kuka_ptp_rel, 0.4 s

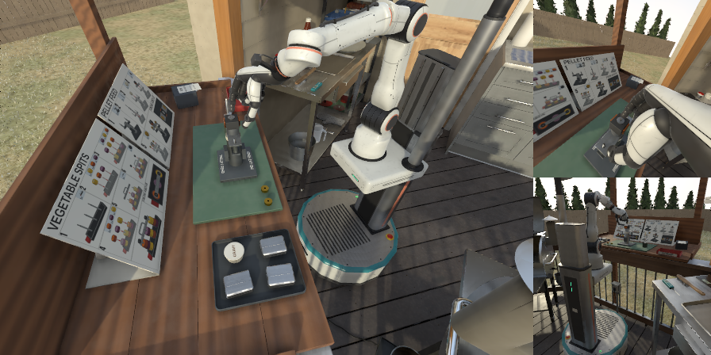R joints -15 2 93 -70 85 88, 652 -2 1213, 40 0 -92, 18 -98 7, 47, tips 21 19 176, 21 113 178, 9 61 105, -14 57 94, -30 55 85. Torso joints 492. Base. Camera 819 696 1649, -25 -66 -71, -94 35 0

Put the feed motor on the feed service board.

PTP_REL {A1 0.77, A2 -0.55, A3 4.45, A4 -4.28, A5 -2.28, A6 20.90}
GRIP(46.6)
